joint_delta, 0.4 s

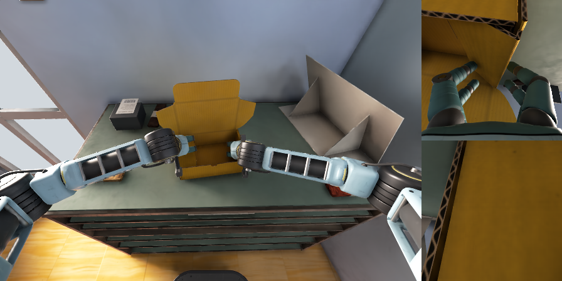R joints 63 38 -87 107 -159 72 166, 561 -112 843, 70 -1 -71, -4 100 -6, 13, tips 19 -16 127, 19 13 127, -19 9 128, -19 -11 130. L joints 56 40 -71 116 -151 82 173, 528 109 886, 63 -2 -78, -15 98 -15, 47, tips 18 32 131, 19 -32 131, -19 -32 131, -19 32 131. Torso joints 665. Base. Head 0 48. Camera 131 0 1363, 67 0 -74, 0 -100 0

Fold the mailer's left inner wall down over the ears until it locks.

R498501498498495494502499t500500500i500500500m500489495r500516493 L500499499498500500499501t500500501i500499500m500499500r500500500 B500500500
